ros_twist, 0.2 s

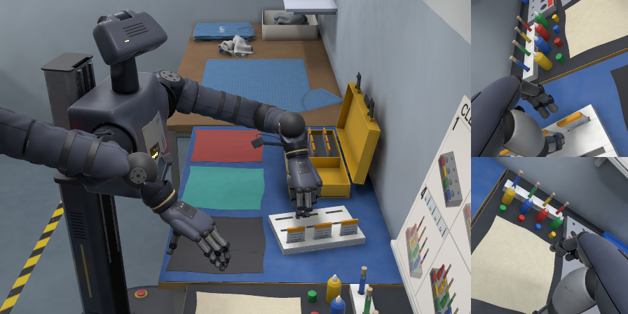R 367 -396 211, 0 0 -100, 100 0 0, 96, tips 15 -12 123, 21 106 124, 4 106 125, -13 107 122, -28 104 102. L 526 -42 116, 0 0 -100, -51 86 0, 28, tips 15 -25 125, 23 -68 125, 6 -68 125, -10 -40 66, -22 -39 60. Base. Camera 681 -1268 946, -22 85 -48, 97 25 -1

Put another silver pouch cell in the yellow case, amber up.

right_twist: {linear: {x: 0.000, y: 0.000, z: 0.000}, angular: {x: 0.00, y: 0.00, z: 0.00}}
right_gripper: {position: 0.096}
right_thumb: {thumb_x: 0.000, thumb_y: 0.000, thumb_z: 0.000}
right_index: {index_x: 0.000, index_y: 0.000, index_z: 0.000}
right_middle: {middle_x: 0.000, middle_y: 0.000, middle_z: 0.000}
right_ring: {ring_x: 0.000, ring_y: 0.000, ring_z: 0.000}
right_little: {little_x: 0.000, little_y: 0.000, little_z: 0.000}
left_twist: {linear: {x: 0.000, y: -0.061, z: -0.123}, angular: {x: -0.02, y: 0.02, z: -0.18}}
left_gripper: {position: 0.029}
left_thumb: {thumb_x: 0.000, thumb_y: 0.000, thumb_z: 0.000}
left_index: {index_x: 0.000, index_y: 0.000, index_z: 0.000}
left_middle: {middle_x: 0.000, middle_y: 0.000, middle_z: 0.000}
left_ring: {ring_x: 0.000, ring_y: 0.000, ring_z: 0.000}
left_little: {little_x: 0.000, little_y: 0.000, little_z: 0.000}
cmd_vel: {linear: {x: 0.000, y: 0.000}, angular: {z: 0.00}}
